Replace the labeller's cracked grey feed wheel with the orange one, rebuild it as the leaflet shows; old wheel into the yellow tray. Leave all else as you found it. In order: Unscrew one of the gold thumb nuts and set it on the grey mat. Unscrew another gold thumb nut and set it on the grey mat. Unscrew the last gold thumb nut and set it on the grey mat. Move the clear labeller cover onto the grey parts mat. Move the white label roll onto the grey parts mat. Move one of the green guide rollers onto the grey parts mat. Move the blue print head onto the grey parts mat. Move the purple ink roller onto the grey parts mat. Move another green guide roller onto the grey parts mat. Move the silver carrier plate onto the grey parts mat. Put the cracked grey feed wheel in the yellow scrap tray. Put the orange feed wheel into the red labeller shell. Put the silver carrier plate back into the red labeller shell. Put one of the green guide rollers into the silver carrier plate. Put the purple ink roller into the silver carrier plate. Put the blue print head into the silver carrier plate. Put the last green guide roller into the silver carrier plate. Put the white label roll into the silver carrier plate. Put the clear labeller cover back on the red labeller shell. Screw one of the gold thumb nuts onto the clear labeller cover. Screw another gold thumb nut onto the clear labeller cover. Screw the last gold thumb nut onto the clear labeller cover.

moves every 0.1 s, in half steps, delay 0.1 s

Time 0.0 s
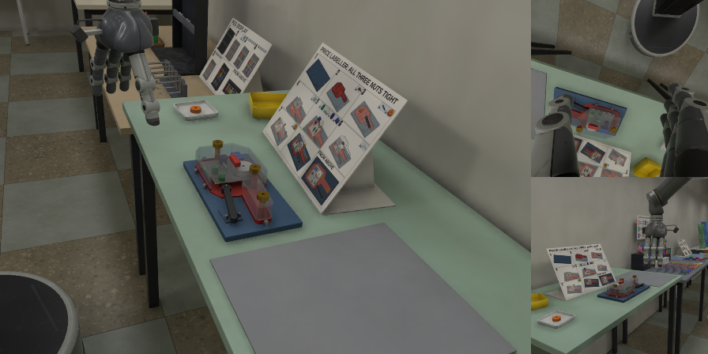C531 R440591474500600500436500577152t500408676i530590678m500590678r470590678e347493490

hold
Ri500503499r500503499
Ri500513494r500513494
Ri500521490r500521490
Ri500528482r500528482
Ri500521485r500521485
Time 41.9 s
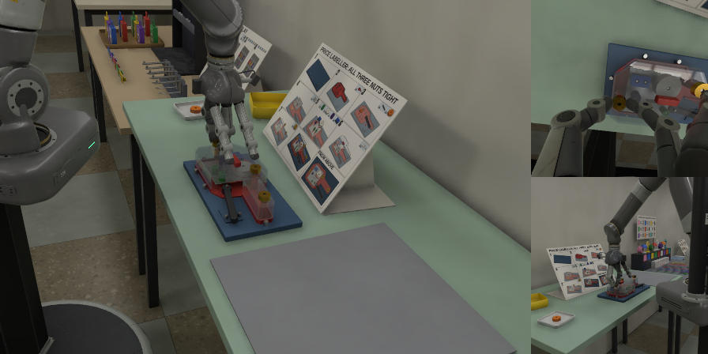C531 R483625506501600500564499424020t500477676i530627655m500520678r470626655e410494481

R502500499501400502500
R502500499501402502500
R502500499500402500500e502500496
R500500500500402500500
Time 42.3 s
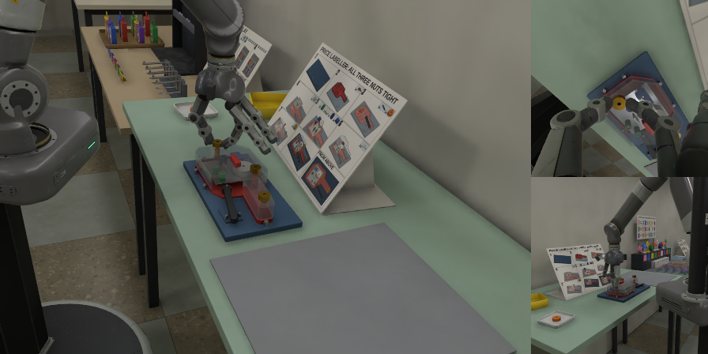C531 R483625506500600500600500490020t500477676i530627655m500520677r470626655e411494479

R500500500500400500500
R500500500500402500500
R500500500500402500500
R500500500500400500500
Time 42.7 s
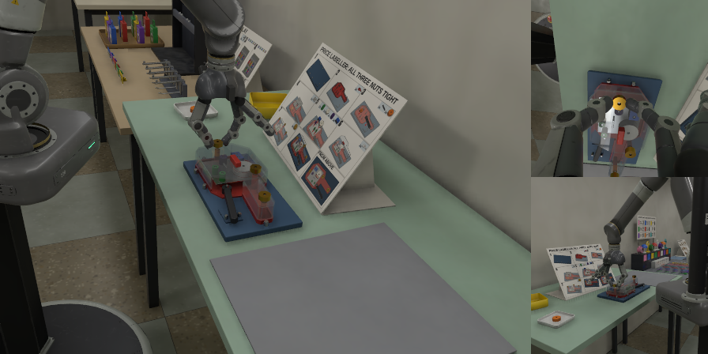C531 R483625506500600500578500563020t500477676i530627655m500520677r470626655e412494477

R500500500500402500500
R500500500500402500500
R500500500500402500500
R500500500500402500500
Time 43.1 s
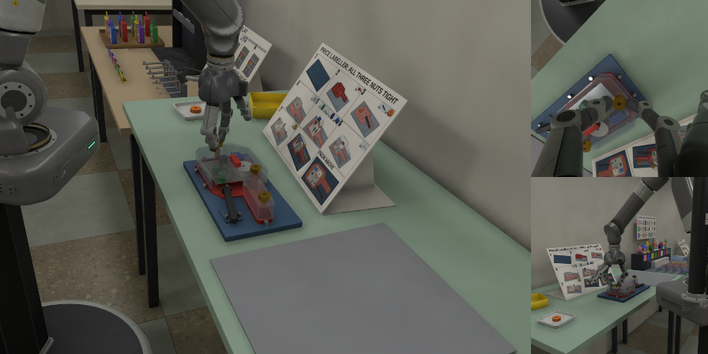C531 R482625506500600500512500599020t500477676i530627655m500520677r470626655e413493475

R500500500500400500500
R500502500500400500500
R500502500500402500500
R500500500500402500500e503500501
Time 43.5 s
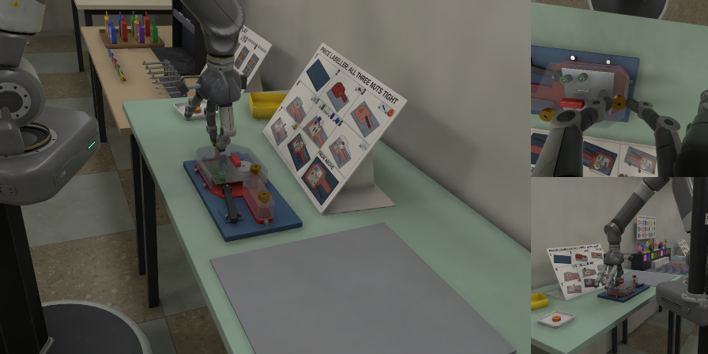C531 R482625506500600500439500579020t500477676i530627655m500520677r470626655e413493473

R500500500500402500500
R500502500498402501500
R502500499498402501500
R500498500500428500500
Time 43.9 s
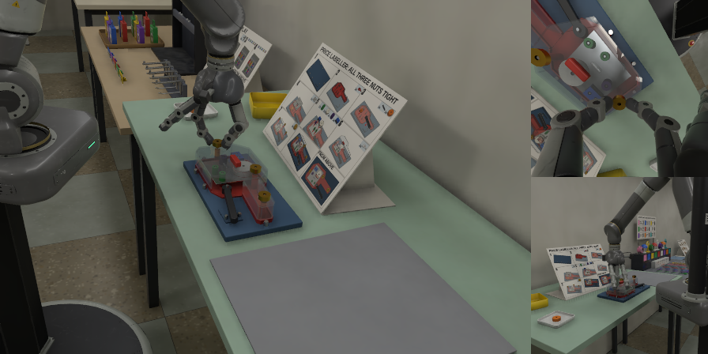C531 R482625506500600500401500514020t500477676i530627655m500520678r470626655e414493472

R500494500502470499500
R500490500
R500488500
R500492500
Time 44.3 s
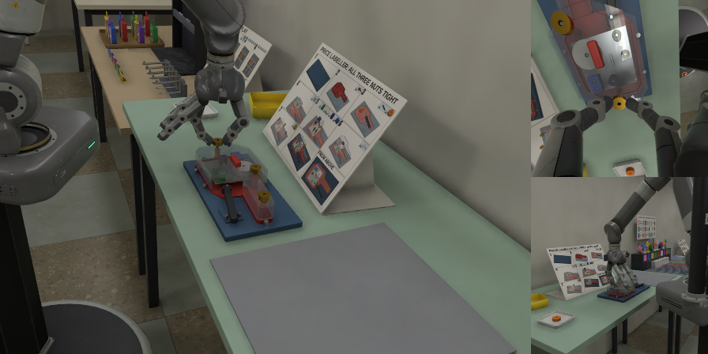C531 R483624506500600500400500491020t500477676i530627655m500520678r470626655e413493471

hold
hold
R500490500498508501500
R501480497500522500500
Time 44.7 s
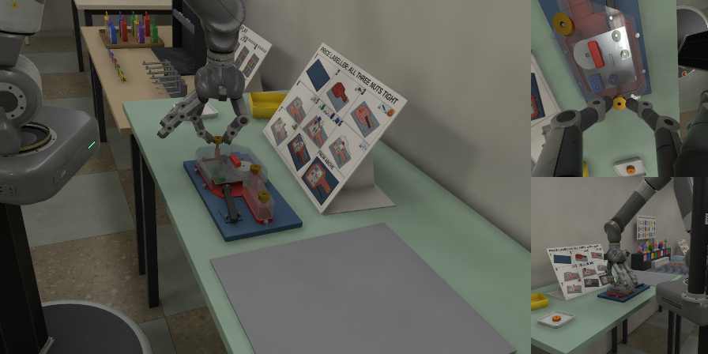C531 R482623506500600500400500492020t500477676i530627655m500520678r470626655e413493471

R506478484500552500500
R511482469500582500500
R516492459500598500500
R518498450500604500500
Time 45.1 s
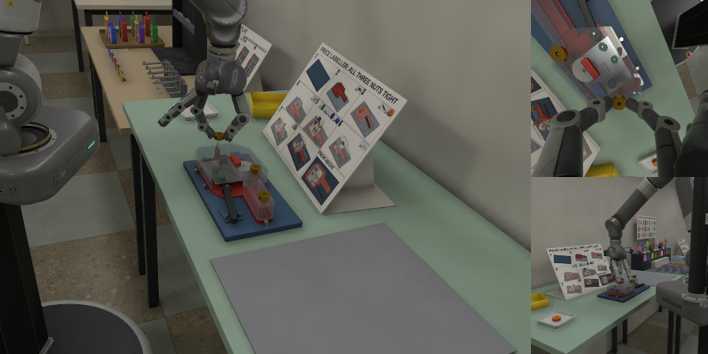C531 R484619501500600500408500539020t500477676i530627655m500520678r470626655e410492469

R526498433500608500500
R532498417500608500500
R535500408500606500500
R537500404500606500500
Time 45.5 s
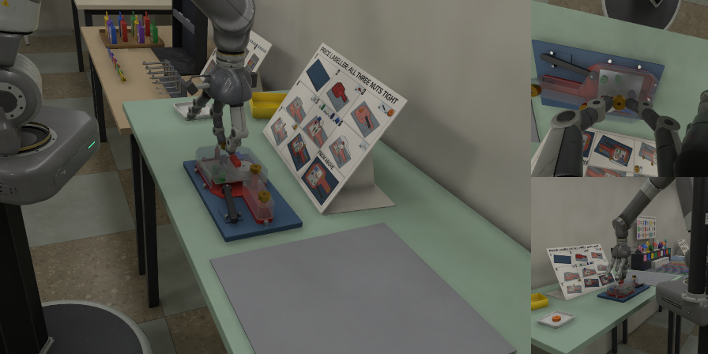C531 R490619485500600500467500595020t500477676i530627655m500520678r470626655e412492467

R536500402500608500500
R536500402498608501500
R536498402497608499500
R536500402499608498500e533512502
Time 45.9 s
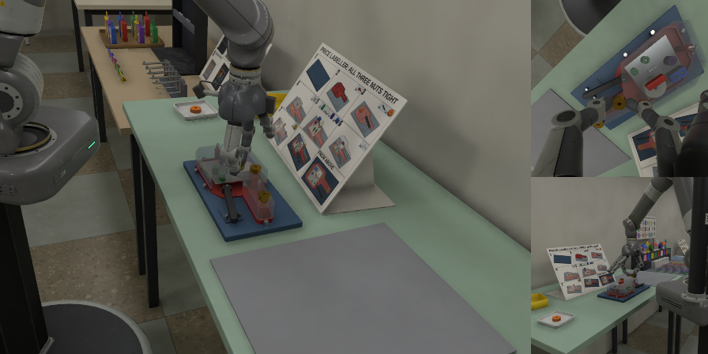C531 R498619463500600500549500587020t500477676i530627655m500520678r470626655e418494465

R536500402499608498500
R536500405500606500500
R536500405500606500500
R533500412499604498500
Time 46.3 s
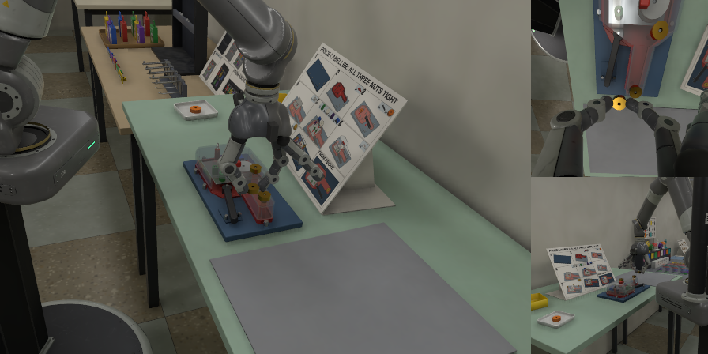C531 R506619441500600500598500521020t500477676i530627655m500520678r470626655e428498466

R527506428499590498500
R520514444499570498500
R515536464499540498500
R508556480499514498500e542526506
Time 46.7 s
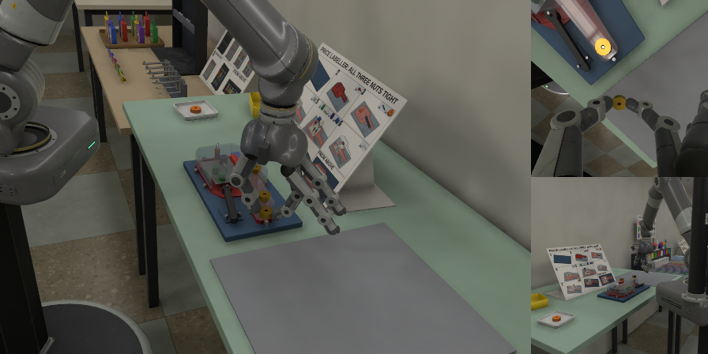C531 R512621426500600500591500459020t500477676i530627655m500520678r470626655e437503465

R503570491
R502574499499500498500
R498560501
R498538501
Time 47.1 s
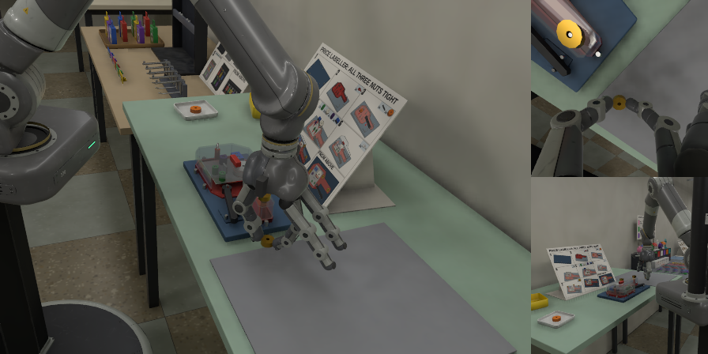C531 R513637424500600500589500455020t500477676i530627655m500520678r470626655e446509466

R498516501
R498504501
hold
hold
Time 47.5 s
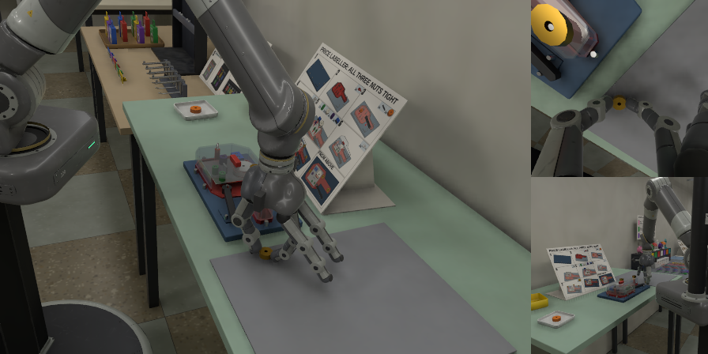C531 R513640424501600500590499456020t500477676i530627655m500520678r470626655e447509466

R500500500t500506498m500491497
Rt500502499m500497499
Rt500499500m500501500
Rt500498500m500502500
Rt500496500m500503500
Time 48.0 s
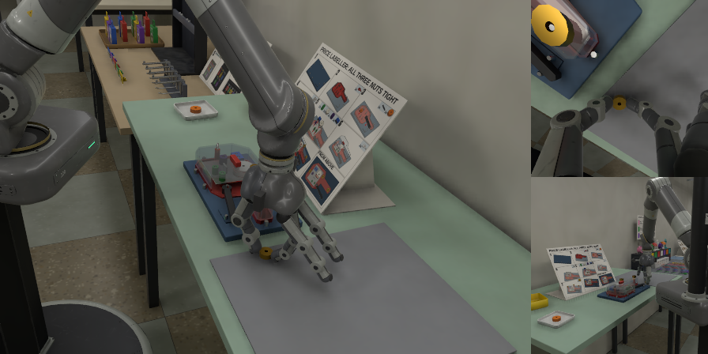C531 R513640424501600500590499456022t500476676i530627655m500522678r470626655e447509466

Rt500495500m500504500
Rt500493500i500499501m500505500r500499501
Rt500495500
Rt500497500
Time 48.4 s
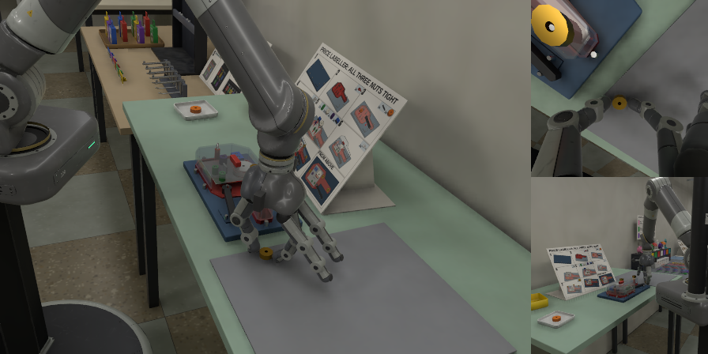C531 R513640424501600500590499456032t500471676i530626655m500526678r470626656e447509466

Ri500499501r500499501
R500498500
R500488500
R500476500501502502500
R498472501
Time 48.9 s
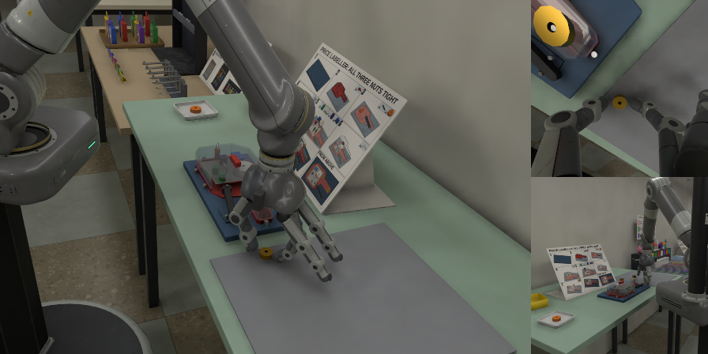C531 R513638425500600500590500456035t500470676i530625656m500528678r470625657e446508466

R500474500500500500500
R500484500
R500494500
hold
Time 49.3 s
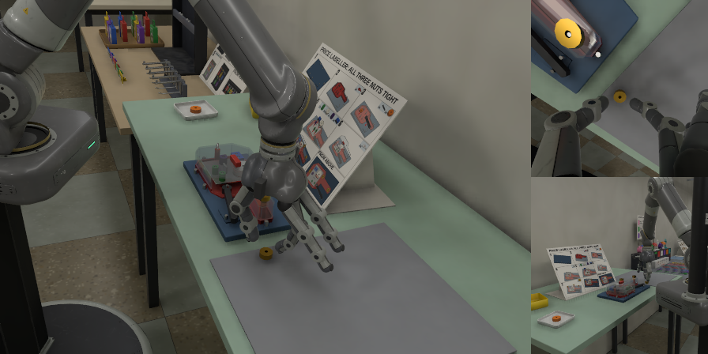C531 R512634425500600500589500455035t500469676i530625656m500528678r470625657e443507466

hold
R500480500
R500458500
R499442503
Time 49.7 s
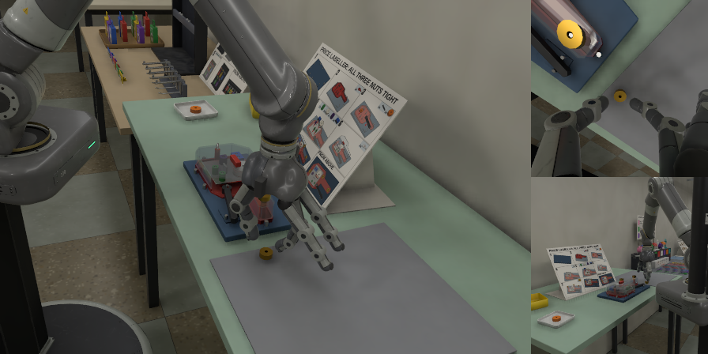C531 R513631425500600500589500455035t500469676i530625657m500528678r470625657e441505466

R497440509500506500500
R497454521501528502500
R496472531501554502500
R496486538498574501500
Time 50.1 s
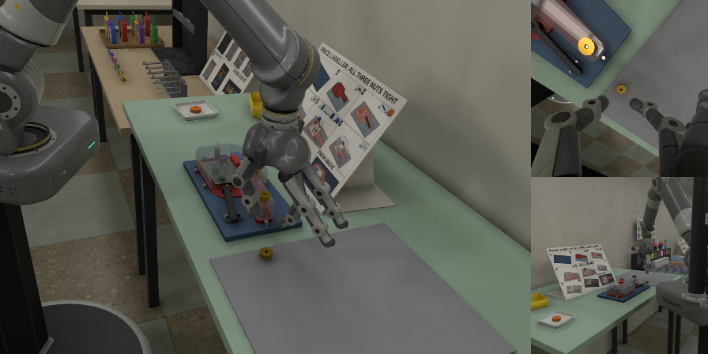C531 R512619428500600500581500442035t500469676i530625657m500528678r470625657e435502469

R494494542498586501500e494504545
R494500549500590500500e494506549
R494502557500590500500e490504550
R492500560500590500500e488506551
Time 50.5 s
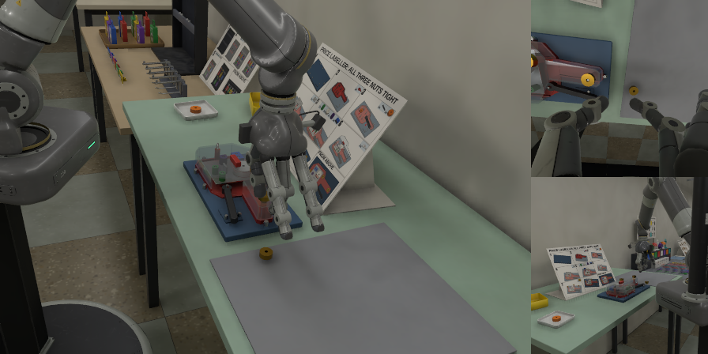C531 R511618438500600500528499404035t500469676i530625657m500528678r470625657e433502479

R489500564501590502500e486508555
R492500568501592502500e483512559
R493502569500594500500e483514566
R491502570500596500500e481520573
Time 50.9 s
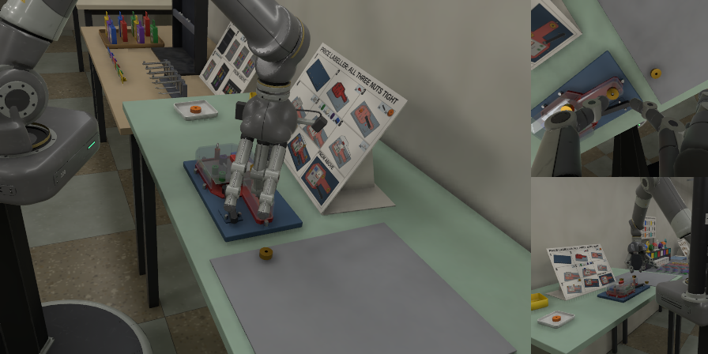C531 R509618453500600500458500409035t500469676i530625657m500528678r470625657e429505493

R490500569500598500500
R490500569500600500500
R492500560500602500500
R493502552501604502500
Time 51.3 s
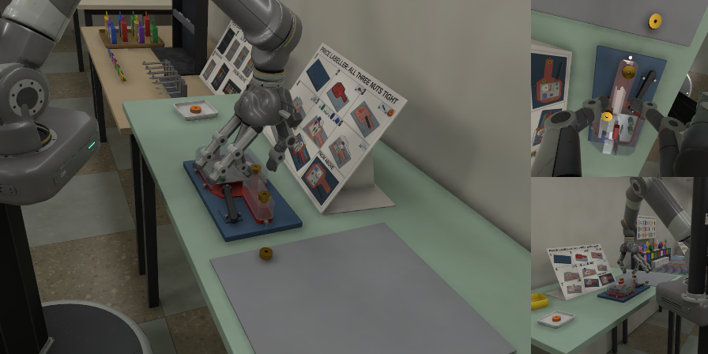C531 R507618468500600500406500465035t500469676i530625657m500528678r470625657e424512511

R496502541501604502500
R496502534500602500500
R497506528500582500500
R497508521501556502500
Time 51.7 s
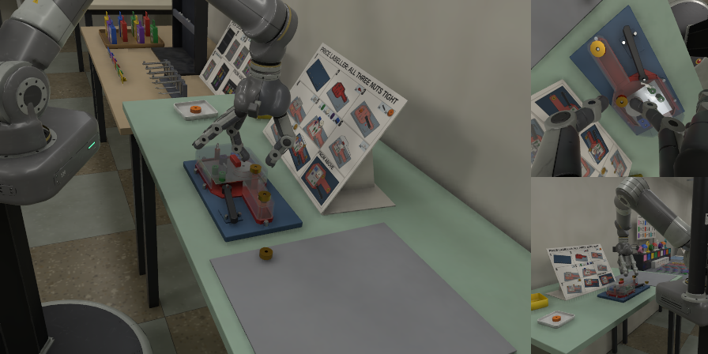C531 R506618477500600499409501542035t500469676i530625657m500528678r470625657e423525527

R499506510501530502500
R499504503
R498502501502500499500
hold
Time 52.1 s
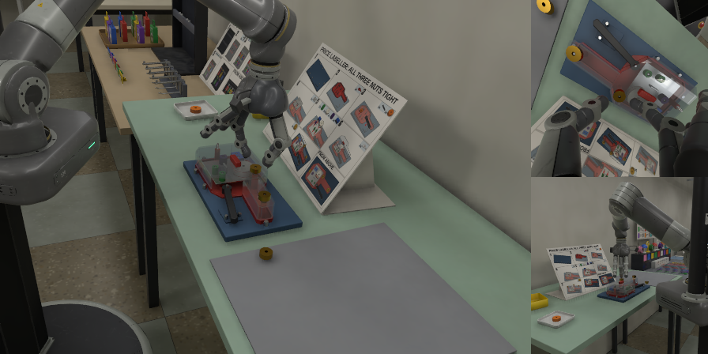C531 R506620480500600500420500560035t500469676i530625657m500528678r470625657e423528529

hold
R500508500
R500520500
R502526499
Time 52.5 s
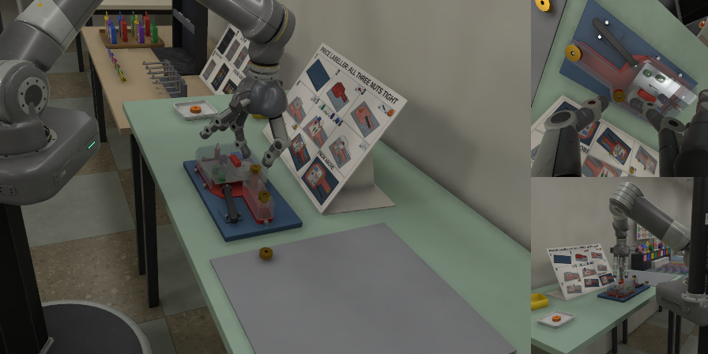C531 R506621480500600500419500559035t500469676i530625657m500528678r470625657e424529530

R501522497
R499512498
hold
R500502500
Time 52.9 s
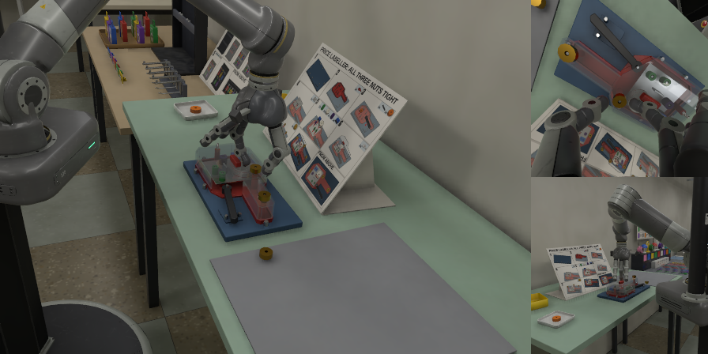C531 R506625479500600500419500559034t500469676i530625657m500527678r470625657e425531530

R500502500m500502501
Rt500501500m500500501
R498502501t500510500m500496500
R498504501m500496500
Rt500505500m500496500
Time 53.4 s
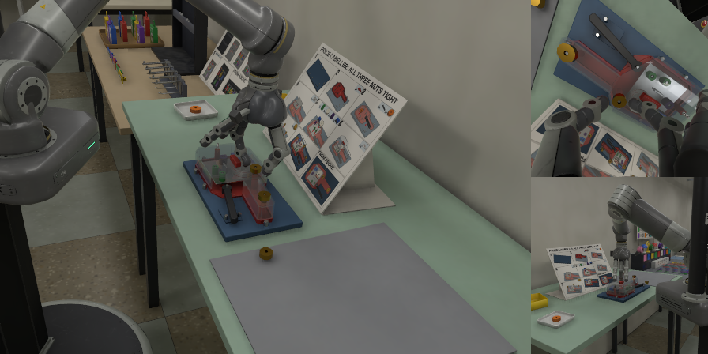C531 R506625480500600500419500559028t500473676i530625657m500524678r470625657e425531530

R499502498t500499500m500496500
Rt500499500m500496500
R500502500t500504499i500498502m500497499r500498501
R500500500498500501500t500509497i500493506m500493497r500493506
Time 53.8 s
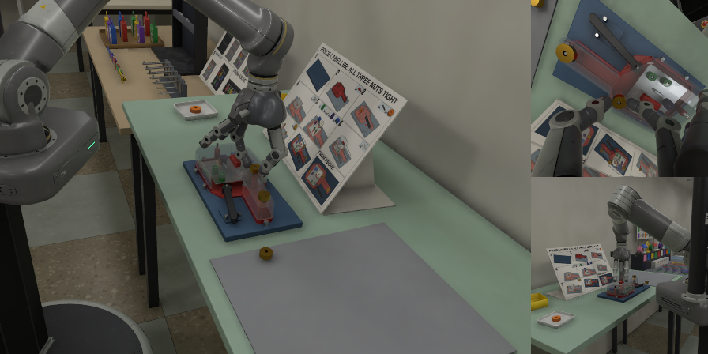C531 R506625480500600500419500559023t500475676i530625657m500521678r470625657e425531530

Rt500511497m500489496r500493506
Ri500493506r500492506
R500500500i500492506r500492506
Ri500492506m500489496r500492506
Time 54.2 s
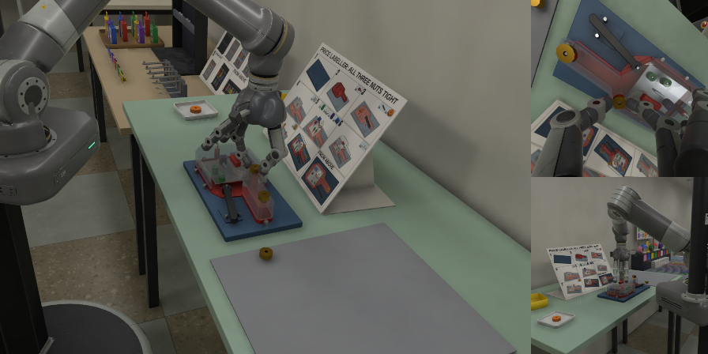C531 R506625479500600500419500559020t500477676i530618663m500521677r470616663e425531531

Ri500492506r500492505
Ri500503498r500503498
Ri500506496
Ri500504497r500506496
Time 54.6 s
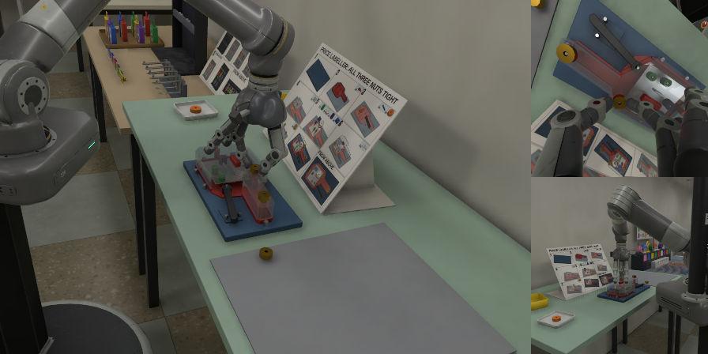C531 R506625480500600500419500559020t500477676i530613667m500521677r470612667e425531531

Ri500502498r500506496
Ri500502498r500505496
Ri500502498r500505496
Ri500502498
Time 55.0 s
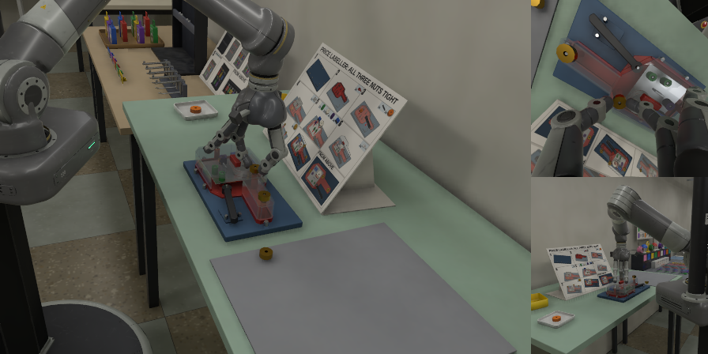C531 R506625480500600500419500559020t500477676i530613667m500521677r470619662e425531531

hold
hold
hold
Ri500507495r500507494
hold
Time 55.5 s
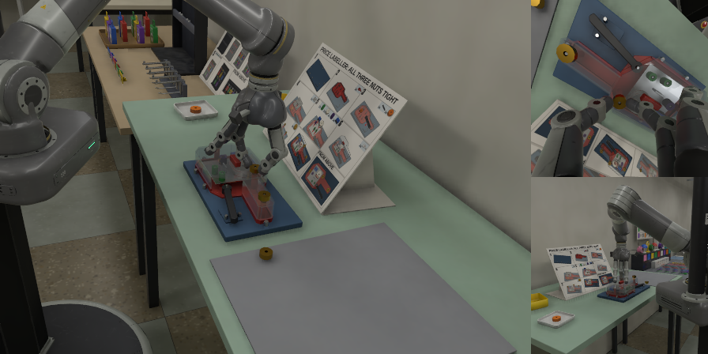C531 R506625480500600500419500559020t500477676i530609669m500521677r470618663e425531531

hold
Ri500507494r500505496
Ri500507494
Ri500507494
hold
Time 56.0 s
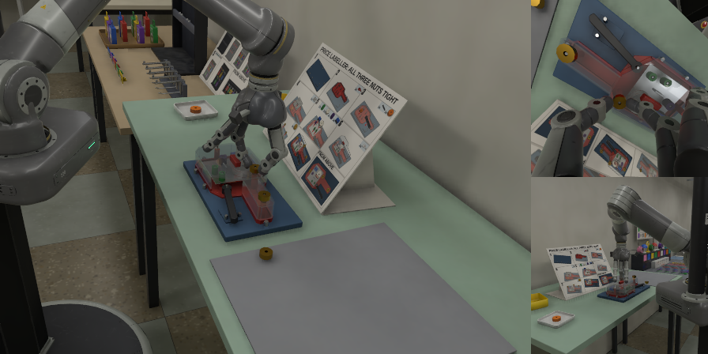C531 R506625480500600500419500559020t500477676i530617663m500521677r470625657e425531531

Ri500507494
Ri500507494
Ri500505495
hold
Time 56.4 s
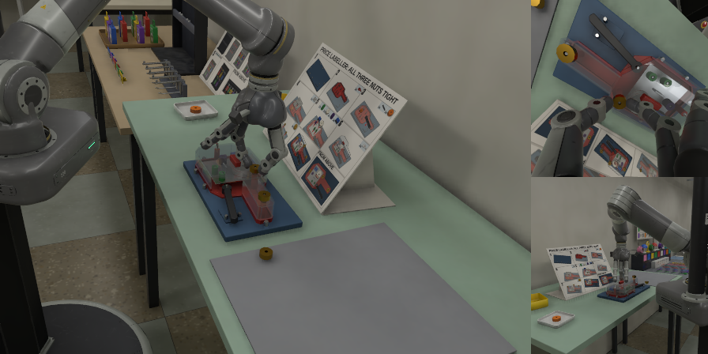C531 R506625480500600500419500559020t500477676i530624658m500521677r470625657e425531531

hold
R500500500500450500500
R499500498500400500500
R499500498502386499500
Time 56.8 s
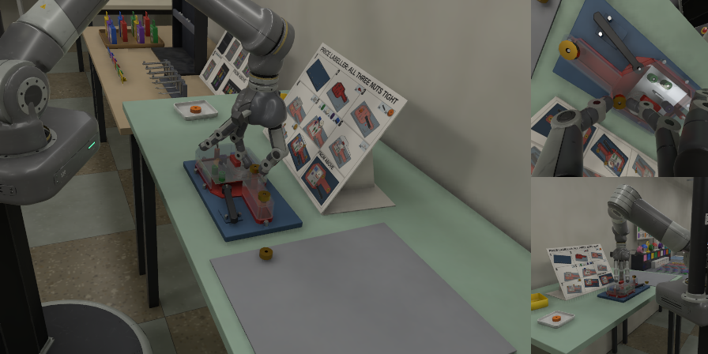C531 R506626480500600499407500536020t500478676i530622659m500521677r470625657e424525525

R499500498500386500500
R499500498500386500500
R499500498500386500500
R499500498500386500500
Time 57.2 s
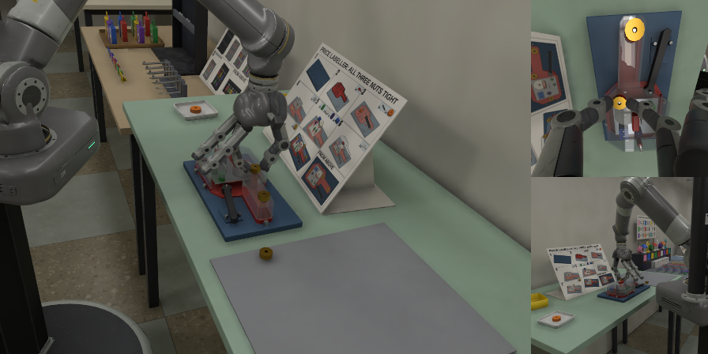C531 R506626479500600500414500450020t500477676i530622659m500521677r470625657e423512511

R499500498500386500500
R499500498500386500500
R499500498500386500500
R500500500500386500500
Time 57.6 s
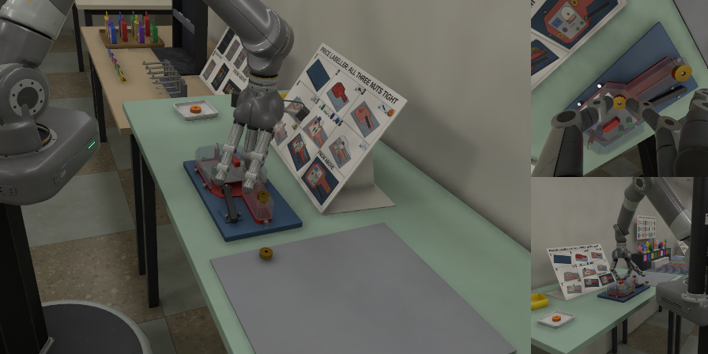C531 R506625479500600500486500401020t500477676i530622659m500521677r470625657e423504497

R502500499500386500500
R502500499500388500500
R502500499500392500500
R500500500500394500500
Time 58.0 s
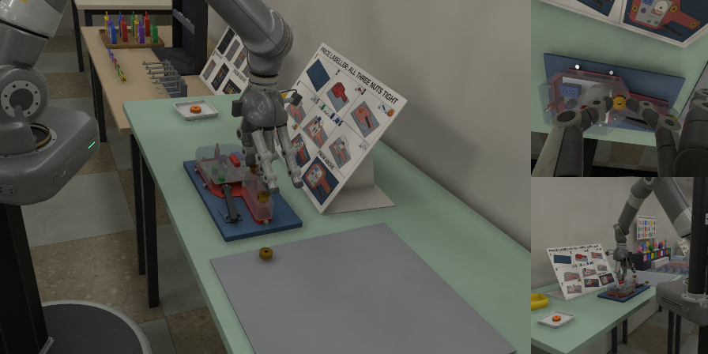C531 R506625479500600500568500426020t500477676i530622659m500521677r470625657e424500487

R500502500500396500500e505494475
R500502500501396502500
R500500500501396502500
R502500499500396500500
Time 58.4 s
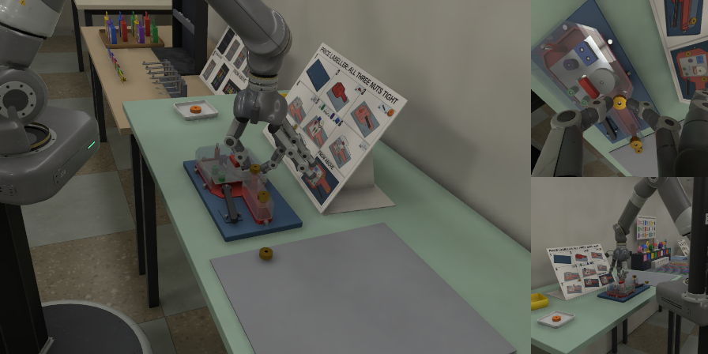C531 R506625479500600500600500500020t500478676i530622659m500521677r470625657e425499481

R500502500500396500500
R500502500500398500500
R500500500500398500500e502498484
R500500500500396500500
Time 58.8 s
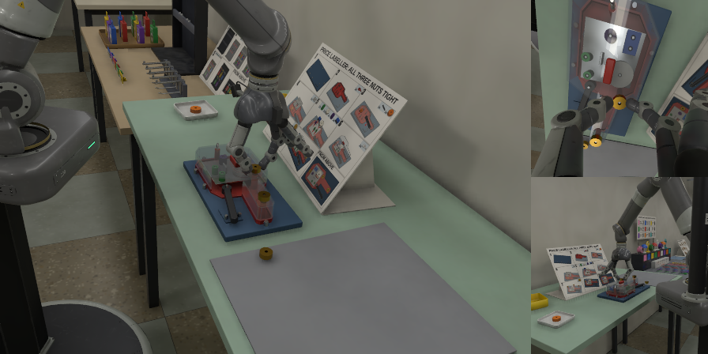C531 R506625479500600500569500572020t500478676i530622659m500521677r470625657e426498476

R500502500500398500500
R500502500501400502500
R500502500501400502500
R500502500500402500500
